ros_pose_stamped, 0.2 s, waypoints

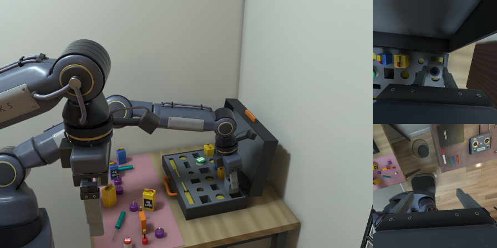R 367 -254 1255, 0 0 -100, 0 -100 0, 110. L 714 256 894, 16 3 -99, 18 -98 0, 39. Base. Camera 444 -771 1669, 10 87 -47, 99 -12 0
right_pose: {position: {x: 0.3668, y: -0.2540, z: 1.2549}, orientation: {x: -1.000, y: 0.000, z: 0.000, w: 0.000}}
right_gripper: {position: 0.1100}
left_pose: {position: {x: 0.7141, y: 0.2562, z: 0.8939}, orientation: {x: -0.992, y: -0.093, z: -0.082, w: 0.006}}
left_gripper: {position: 0.0392}
base: {forward: 0.0000, left: 0.0000, turn_left: 0.000}

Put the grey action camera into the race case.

right_pose: {position: {x: 0.3665, y: -0.2539, z: 1.2549}, orientation: {x: -1.000, y: 0.000, z: 0.000, w: 0.000}}
left_pose: {position: {x: 0.7259, y: 0.2510, z: 0.8879}, orientation: {x: -0.993, y: -0.087, z: -0.085, w: 0.006}}
left_gripper: {position: 0.0308}
